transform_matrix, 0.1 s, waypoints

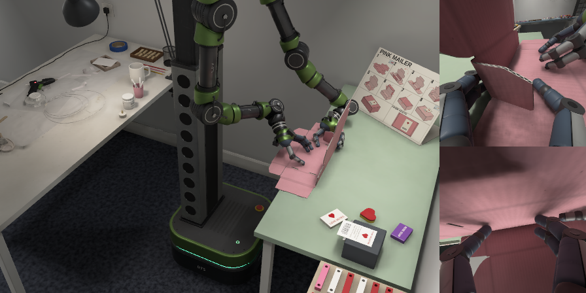R 400 -27 822, 78 9 -62, -3 99 9, 73, tips 0 -45 145, 12 44 147, -12 44 147. L 463 91 820, 24 -95 -22, -96 -20 -18, 70, tips 0 43 145, 12 -45 146, -12 -45 147. Base. Camera 803 -1580 2052, -37 71 -60, 89 46 0
right matrix: -0.622 -0.034 0.782 0.400 0.053 0.995 0.085 -0.027 -0.781 0.094 -0.617 0.822; gripper: 0.073; thumb: 0.000 -0.045 0.145; index: 0.012 0.044 0.147; middle: -0.012 0.044 0.147
left matrix: -0.124 -0.964 0.236 0.463 -0.257 -0.198 -0.946 0.091 0.958 -0.178 -0.223 0.820; gripper: 0.070; thumb: 0.000 0.043 0.145; index: 0.012 -0.045 0.146; middle: -0.012 -0.045 0.147
base: 0.000 0.000 0.000

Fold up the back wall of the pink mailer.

right matrix: -0.634 -0.036 0.772 0.401 0.055 0.994 0.091 -0.028 -0.771 0.100 -0.629 0.815; gripper: 0.074; thumb: 0.000 -0.046 0.146; index: 0.012 0.045 0.147; middle: -0.012 0.045 0.147
left matrix: -0.144 -0.960 0.241 0.463 -0.277 -0.195 -0.941 0.091 0.950 -0.202 -0.238 0.810; gripper: 0.073; thumb: 0.000 0.049 0.145; index: 0.012 -0.040 0.146
base: 0.001 0.000 0.000
